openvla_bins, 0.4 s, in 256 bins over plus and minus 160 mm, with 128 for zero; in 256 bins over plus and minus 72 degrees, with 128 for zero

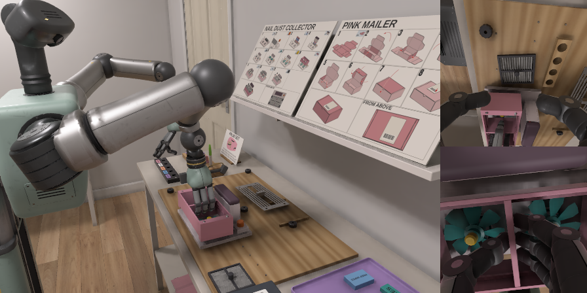R -56 196 1092, 11 95 31, 36 25 -90, 0, tips 0 -10 144, 23 7 146, 0 7 146, -23 8 147. L -140 26 1303, 14 99 10, 93 -16 34, 47, tips 0 33 129, 23 -102 129, 0 -31 131, -23 -100 131. Base. Camera 614, -4 -95 -32

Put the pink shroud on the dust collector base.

127 133 130 129 129 126 0 128 128 128 128 128 128 128 128 128 128 128 128 128 128 128 128 128 128 93 128 128 128 128 128 128 128 128 128 128 128 128 128 128 128
